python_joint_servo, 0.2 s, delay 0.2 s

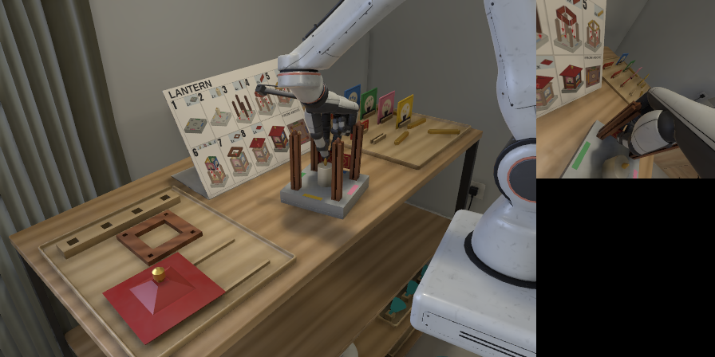R joints 5 14 118 -70 69 97, 528 -191 100, -4 -8 -100, 2 -100 8, 0, tips 21 57 176, 34 77 177, 9 78 178, -14 61 80, -31 59 72. Torso joints 474. Base. Camera 70 710 585, 51 -71 -49, -83 -56 -6
arm.servo_j([0.082, 0.252, 2.057, -1.225, 1.196, 1.696])
arm.gripper.move(0.000)
arm.move_thumb(0.021, 0.057, 0.176)
arm.move_index(0.034, 0.077, 0.177)
arm.move_middle(0.009, 0.078, 0.178)
arm.move_ring(-0.014, 0.061, 0.080)
arm.move_little(-0.031, 0.059, 0.072)
torso.move(0.474)
base.move(0.000, 0.000, 0.000)

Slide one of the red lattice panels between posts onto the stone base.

arm.servo_j([0.080, 0.296, 2.077, -1.243, 1.145, 1.777])
arm.move_thumb(0.024, 0.074, 0.171)
arm.move_index(0.032, 0.068, 0.174)
arm.move_middle(0.008, 0.070, 0.174)
arm.move_ring(-0.014, 0.062, 0.079)
arm.move_little(-0.030, 0.059, 0.073)
